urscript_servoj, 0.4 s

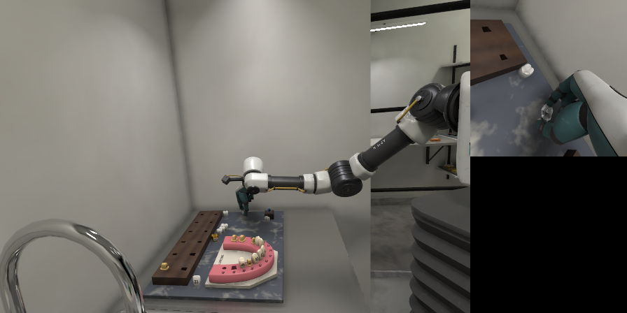R joints 25 38 67 0 -82 69, 450 -632 44, 0 0 -100, 13 -99 0, 11, tips 15 29 124, 15 64 125, 6 44 67, -9 40 59, -21 40 54. Torso joints 442. Base. Camera 663 427 486, -18 -96 -19, -98 20 -9
servoj([0.4356, 0.6654, 1.1626, -0.0080, -1.4323, 1.2021])
rq_move(227)
set_thumb([0.015, 0.029, 0.124])
set_index([0.015, 0.064, 0.125])
set_middle([0.006, 0.044, 0.067])
set_ring([-0.009, 0.040, 0.059])
set_little([-0.021, 0.040, 0.054])
set_torso([0.442])
set_base([0.000, 0.000, 0.0000])

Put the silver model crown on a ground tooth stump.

servoj([0.3141, 0.7175, 1.3658, 0.1463, -1.3612, 1.0015])
rq_move(255)
set_thumb([0.017, 0.044, 0.119])
set_index([0.018, 0.050, 0.121])
set_middle([0.006, 0.044, 0.064])
set_ring([-0.010, 0.042, 0.057])
set_little([-0.021, 0.041, 0.052])
set_base([0.000, 0.000, 0.0001])
